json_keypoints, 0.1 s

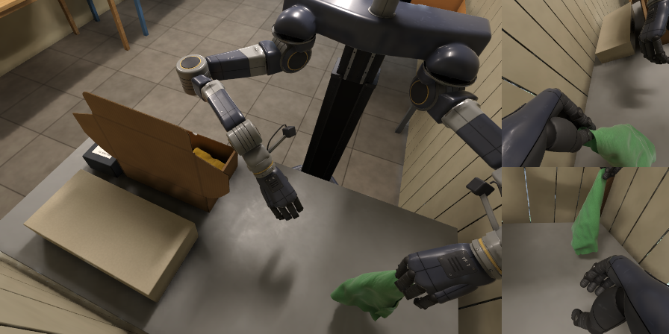R 461 -47 967, -25 29 -92, 67 74 5, 35, tips 15 22 124, 21 72 125, 4 72 125, -12 73 122, -27 75 109. L 610 203 1108, 2 -3 -100, -54 84 -3, 0, tips 15 -42 124, 22 -50 126, 3 -47 125, -12 -47 122, -28 -49 109. Base. Camera 858 -24 1642, -55 -21 -81, -40 92 4
{"right": {"points": [491.5, -81.6, 1077.9, 442.4, -67.1, 965.9, 479.6, -26.0, 968.6], "thumb": [14.6, 21.8, 124.1], "index": [20.7, 72.4, 125.0], "middle": [4.2, 72.2, 124.9], "ring": [-12.3, 72.9, 121.8], "little": [-27.4, 75.1, 108.9]}, "left": {"points": [607.5, 206.5, 1228.1, 604.7, 211.8, 1107.8, 615.5, 195.0, 1108.5], "thumb": [14.6, -42.5, 124.4], "index": [21.9, -49.9, 125.5], "middle": [2.6, -47.0, 125.0], "ring": [-12.1, -46.7, 121.8], "little": [-27.8, -49.2, 109.4]}, "base": [0.0, 0.0, 0.000]}

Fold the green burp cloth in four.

{"right": {"points": [487.7, -77.4, 1071.5, 445.6, -73.2, 955.7, 479.3, -28.2, 958.8], "thumb": [14.6, 20.8, 124.1], "index": [20.7, 72.5, 125.0], "middle": [4.1, 72.2, 124.9], "ring": [-12.3, 72.8, 121.8], "little": [-27.4, 75.0, 108.9]}, "left": {"points": [609.7, 205.8, 1225.4, 607.0, 212.8, 1105.3, 615.7, 194.8, 1105.7], "thumb": [20.0, -78.7, 104.2], "index": [18.2, -27.8, 114.8], "middle": [4.6, -37.2, 120.1], "ring": [-12.1, -47.5, 121.8], "little": [-27.8, -49.9, 109.4]}, "base": [-0.2, 0.1, 0.000]}
